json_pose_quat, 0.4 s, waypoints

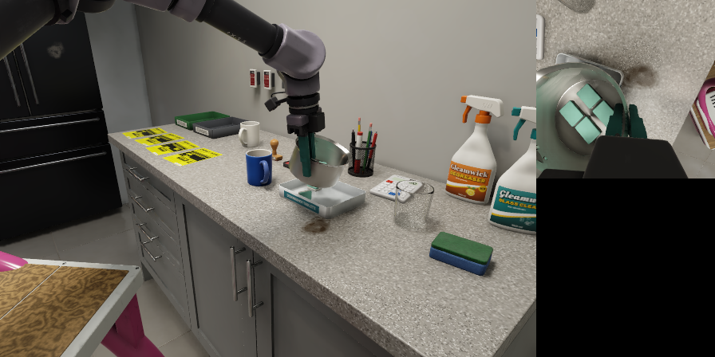R 574 526 127, 10 7 -99, -54 -84 -12, 8. Camera 573 -203 395, -12 92 -37, 99 12 -2
{"arm": {"position": [0.574, 0.526, 0.127], "rotation": [0.050, -0.957, 0.282, -0.039], "gripper": 0.008}}

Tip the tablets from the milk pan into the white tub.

{"arm": {"position": [0.529, 0.595, 0.129], "rotation": [0.075, -0.932, 0.342, 0.091], "gripper": 0.000}}
